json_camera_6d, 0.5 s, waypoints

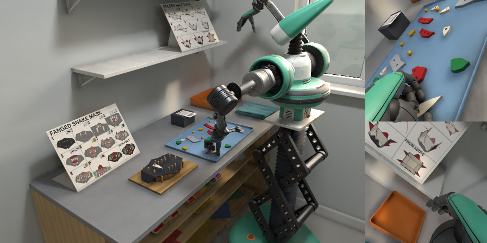R 411 -590 1979, 2 92 40, -78 -23 58, 96, tips 15 -12 123, 21 106 124, 4 106 125, -13 107 122, -28 104 102. L 175 173 1668, 3 91 41, 34 38 -86, 13, tips 17 -27 106, 17 -66 107, 6 -44 74, -10 -41 66, -21 -39 60. Base. Camera 827, -2 -92 -40
{"right": {"position": [0.411, -0.590, 1.979], "rotation": [-0.623, 0.326, -0.711, -0.782, -0.232, 0.579], "gripper": 0.096, "thumb": [0.015, -0.012, 0.123], "index": [0.021, 0.106, 0.124], "middle": [0.004, 0.106, 0.125], "ring": [-0.013, 0.107, 0.122], "little": [-0.028, 0.104, 0.102]}, "left": {"position": [0.175, 0.173, 1.668], "rotation": [0.941, -0.162, 0.297, 0.338, 0.380, -0.861], "gripper": 0.013, "thumb": [0.017, -0.027, 0.106], "index": [0.017, -0.066, 0.107], "middle": [0.006, -0.044, 0.074], "ring": [-0.010, -0.041, 0.066], "little": [-0.021, -0.039, 0.060]}, "base": [0.000, 0.000, 0.000]}

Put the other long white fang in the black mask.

{"right": {"position": [0.410, -0.590, 1.979], "rotation": [-0.623, 0.326, -0.711, -0.782, -0.232, 0.579], "gripper": 0.096, "thumb": [0.015, -0.012, 0.123], "index": [0.021, 0.106, 0.124], "middle": [0.004, 0.106, 0.125], "ring": [-0.013, 0.107, 0.122], "little": [-0.028, 0.104, 0.102]}, "left": {"position": [0.175, 0.175, 1.667], "rotation": [0.941, -0.162, 0.298, 0.338, 0.377, -0.862], "gripper": 0.004, "thumb": [0.017, -0.032, 0.107], "index": [0.018, -0.059, 0.107], "middle": [0.006, -0.044, 0.074], "ring": [-0.010, -0.041, 0.066], "little": [-0.022, -0.039, 0.059]}, "base": [0.000, 0.000, 0.000]}
